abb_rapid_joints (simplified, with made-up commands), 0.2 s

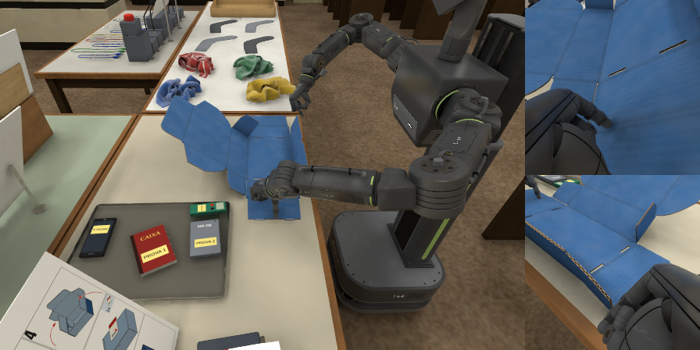R joints 122 79 -137 126 99 -33 29, 410 -210 52, -24 45 -86, 94 33 -9, 0, tips 18 37 67, 15 40 104, 5 37 62, -8 33 56, -19 33 50. L joints 94 55 -110 87 119 -42 -43, 564 237 13, 2 -1 -100, -52 85 -2, 54, tips 12 7 104, 12 -82 106, 5 -37 55, -8 -34 49, -18 -34 44. Torso joints 565. Base. Camera 596 844 642, -2 -76 -65, -100 2 1
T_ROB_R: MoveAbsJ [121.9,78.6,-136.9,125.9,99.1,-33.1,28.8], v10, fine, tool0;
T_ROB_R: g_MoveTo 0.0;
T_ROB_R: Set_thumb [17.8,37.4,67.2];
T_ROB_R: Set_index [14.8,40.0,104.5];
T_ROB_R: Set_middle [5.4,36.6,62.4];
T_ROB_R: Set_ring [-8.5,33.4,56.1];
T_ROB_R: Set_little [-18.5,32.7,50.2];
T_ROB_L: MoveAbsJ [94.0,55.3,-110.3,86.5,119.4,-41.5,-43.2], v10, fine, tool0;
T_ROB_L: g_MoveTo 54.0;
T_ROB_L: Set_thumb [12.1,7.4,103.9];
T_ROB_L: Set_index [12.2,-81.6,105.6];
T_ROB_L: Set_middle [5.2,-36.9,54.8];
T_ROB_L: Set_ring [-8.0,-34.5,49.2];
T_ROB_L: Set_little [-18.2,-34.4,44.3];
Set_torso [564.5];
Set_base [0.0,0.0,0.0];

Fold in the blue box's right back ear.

T_ROB_R: MoveAbsJ [111.5,72.9,-128.7,124.9,92.8,-30.9,37.2], v300, fine, tool0;
T_ROB_R: Set_thumb [17.7,37.5,67.1];
T_ROB_R: Set_index [14.8,39.8,105.1];
T_ROB_R: Set_middle [5.3,37.1,62.8];
T_ROB_R: Set_ring [-8.6,33.1,56.4];
T_ROB_R: Set_little [-18.9,32.7,50.9];
T_ROB_L: MoveAbsJ [91.5,55.3,-109.8,85.7,120.7,-40.1,-45.8], v50, fine, tool0;
T_ROB_L: g_MoveTo 39.0;
T_ROB_L: Set_thumb [13.1,0.8,105.5];
T_ROB_L: Set_index [13.2,-79.1,106.2];
T_ROB_L: Set_middle [5.6,-36.9,56.4];
T_ROB_L: Set_ring [-8.9,-35.2,49.9];
T_ROB_L: Set_little [-17.6,-34.2,45.9];
Set_base [0.0,-0.1,0.0];
